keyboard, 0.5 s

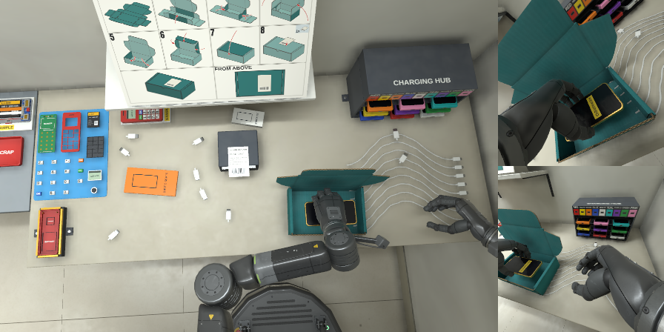R 481 1007 88, -65 76 -1, -1 0 100, 26, tips 15 27 124, 21 67 125, 4 67 125, -13 68 122, -28 70 109. L 227 1078 108, 0 100 2, 1 2 -100, 64, tips 15 -4 124, 21 -84 126, 5 -84 126, -13 -79 121, -28 -80 109. Base. Camera 1984, 0 98 22, 100 0 0

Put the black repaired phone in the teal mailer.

L> f41 w4 x36
